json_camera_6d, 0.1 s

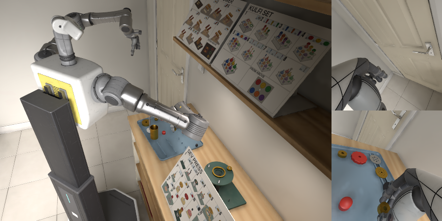R 60 123 1559, -1 81 59, 39 -54 74, 18, tips 15 32 135, 26 66 136, 7 66 135, -11 44 65. L -208 -414 1574, -1 81 59, -16 58 -80, 104, tips 9 10 133, 25 -112 135, 6 -113 135, -11 -113 131. Base. Camera 1083, 1 -81 -59
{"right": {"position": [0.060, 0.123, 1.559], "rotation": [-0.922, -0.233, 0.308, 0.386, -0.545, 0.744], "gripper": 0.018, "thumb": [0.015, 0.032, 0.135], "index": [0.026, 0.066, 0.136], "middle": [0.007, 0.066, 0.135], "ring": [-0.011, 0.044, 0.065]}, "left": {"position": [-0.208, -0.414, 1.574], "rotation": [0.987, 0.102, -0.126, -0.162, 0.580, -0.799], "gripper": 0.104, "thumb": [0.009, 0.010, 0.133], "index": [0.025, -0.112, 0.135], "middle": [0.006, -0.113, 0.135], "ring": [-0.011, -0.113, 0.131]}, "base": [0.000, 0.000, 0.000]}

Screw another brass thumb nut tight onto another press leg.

{"right": {"position": [0.079, 0.121, 1.509], "rotation": [-0.800, -0.357, 0.483, 0.600, -0.469, 0.647], "gripper": 0.003, "thumb": [0.017, 0.048, 0.129], "index": [0.024, 0.057, 0.133], "middle": [0.007, 0.060, 0.132], "ring": [-0.011, 0.045, 0.062]}, "left": {"position": [-0.209, -0.414, 1.573], "rotation": [0.987, 0.101, -0.127, -0.162, 0.580, -0.798], "gripper": 0.104, "thumb": [0.009, 0.010, 0.133], "index": [0.025, -0.112, 0.135], "middle": [0.006, -0.113, 0.135], "ring": [-0.011, -0.113, 0.131]}, "base": [0.000, 0.000, 0.000]}
